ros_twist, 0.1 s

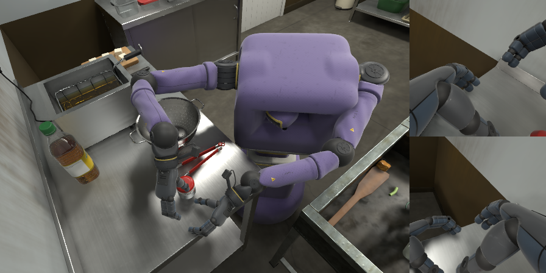R 606 -331 108, 4 25 -97, 99 -17 0, 71, tips 17 -3 106, 26 83 107, 7 83 107. L 609 -293 26, 5 -92 -40, -100 -5 0, 77, tips 17 6 105, 26 -87 106, 7 -87 106. Camera 866 -173 740, -62 -16 -77, -16 98 -7

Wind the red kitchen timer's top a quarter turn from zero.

right_twist: {linear: {x: -0.104, y: -0.018, z: 0.027}, angular: {x: -0.36, y: 0.12, z: -0.47}}
right_gripper: {position: 0.071}
right_thumb: {thumb_x: 0.000, thumb_y: 0.000, thumb_z: 0.000}
right_index: {index_x: 0.000, index_y: 0.000, index_z: 0.000}
right_middle: {middle_x: 0.000, middle_y: 0.000, middle_z: 0.000}
left_twist: {linear: {x: -0.133, y: 0.043, z: 0.046}, angular: {x: -0.03, y: -0.03, z: -0.45}}
left_gripper: {position: 0.077}
left_thumb: {thumb_x: 0.000, thumb_y: 0.000, thumb_z: 0.000}
left_index: {index_x: 0.000, index_y: 0.000, index_z: 0.000}
left_middle: {middle_x: 0.000, middle_y: 0.000, middle_z: 0.000}
